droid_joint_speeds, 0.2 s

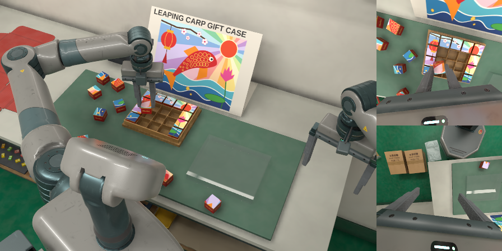R joints 104 35 -84 102 -75 101 -118, 579 -160 1051, -1 0 -100, -12 99 0, 128. L joints 84 76 -81 112 90 -94 -103, 502 478 898, 0 0 -100, 66 -75 -1, 35. Torso joints 629. Base. Camera -91 -339 1921, 46 47 -75, 71 -70 -1

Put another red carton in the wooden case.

[0.00, 0.00, 0.00, 0.00, 0.00, 0.00, 0.00, 0.00, -0.05, -0.20, 0.02, 0.00, -0.06, 0.01, -0.60, 0.76, 0.000, 0.000, 0.000, 0.00]
